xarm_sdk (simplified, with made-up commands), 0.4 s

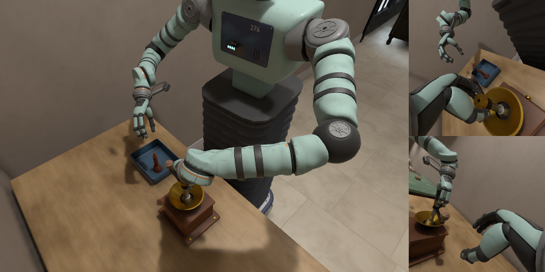R 409 -125 1062, 20 49 -85, 85 34 40, 46, tips 13 10 105, 20 69 106, 5 68 106. L 457 92 1033, 1 2 -100, 18 98 2, 29, tips 13 -18 105, 20 -61 106, 4 -59 105. Base. Camera 729 417 1653, -52 -47 -72, -66 75 -1
right.set_servo_cartesian([409.3, -125.0, 1061.7, 154.8, -20.6, 121.3])
right.set_gripper_position(486)
right.move_thumb(12.8, 9.8, 104.7)
right.move_index(20.3, 68.5, 105.7)
right.move_middle(4.8, 68.4, 105.5)
left.set_servo_cartesian([457.0, 92.0, 1032.6, 179.0, 0.2, 169.5])
left.set_gripper_position(307)
left.move_thumb(12.8, -18.1, 104.7)
left.move_index(19.9, -60.8, 105.6)
left.move_middle(4.4, -59.0, 105.3)
base.move(0.0, 0.0, 0.0)

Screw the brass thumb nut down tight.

right.set_servo_cartesian([409.3, -125.9, 1061.6, 154.8, -20.6, 121.3])
right.move_thumb(13.0, 9.3, 104.7)
right.move_index(20.3, 68.7, 105.7)
left.set_servo_cartesian([455.4, 90.7, 1032.3, 179.4, 0.2, 215.4])
left.set_gripper_position(324)
left.move_thumb(12.9, -17.1, 104.7)
left.move_index(19.8, -61.5, 105.6)
left.move_middle(4.4, -60.7, 105.3)
base.move(0.1, 0.0, 0.0)
